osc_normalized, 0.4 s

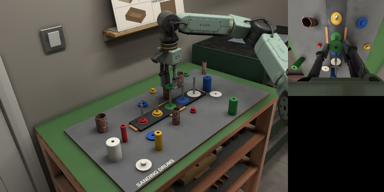R 685 89 134, 0 0 -100, 100 0 0, 39. Base. Camera 44 733 579, 69 -54 -48, -65 -76 -7

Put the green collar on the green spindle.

[0.001, -0.001, -0.075, 0.000, 0.000, 0.000, 0.42, 0.000, 0.000, 0.000]
